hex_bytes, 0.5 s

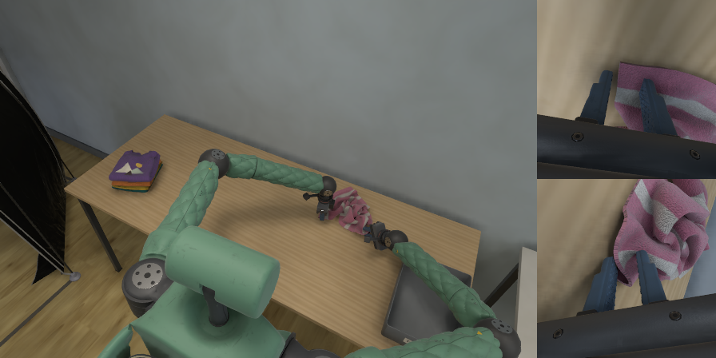R 457 1306 1000, -30 64 70, -25 -76 59, 23. L 270 1311 1104, 5 100 6, 32 -8 94, 31. Base. Camera 1332, 1 70 72, 100 -1 0

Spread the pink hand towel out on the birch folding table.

7FF8338767FA80F808F1F800800800800800800B7B800800800
